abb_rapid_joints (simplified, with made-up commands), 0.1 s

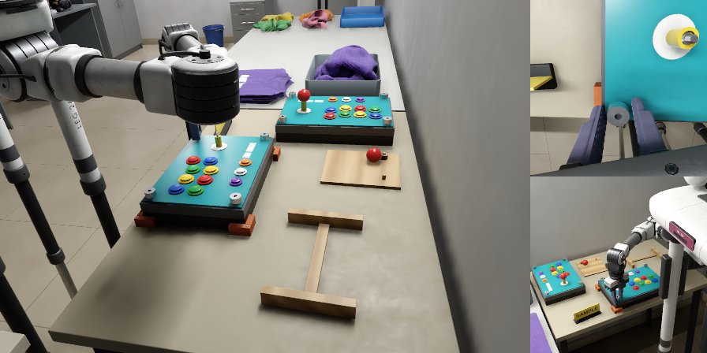R joints 8 87 -93 140 -94 91 109, 386 275 69, 1 -1 -100, 40 -92 1, 28. Torso joints 612. Base. Camera 881 -501 480, -32 79 -52, 94 34 -7
MoveAbsJ [7.6,87.2,-92.9,140.0,-94.4,91.1,109.2], v10, fine, tool0;
g_MoveTo 28.4;
Set_torso [612.5];
Set_base [0.0,0.0,0.0];

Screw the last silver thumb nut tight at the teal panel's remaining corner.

MoveAbsJ [7.4,88.3,-93.2,140.0,-93.8,90.1,81.3], v50, fine, tool0;
Set_base [-0.1,0.0,0.0];
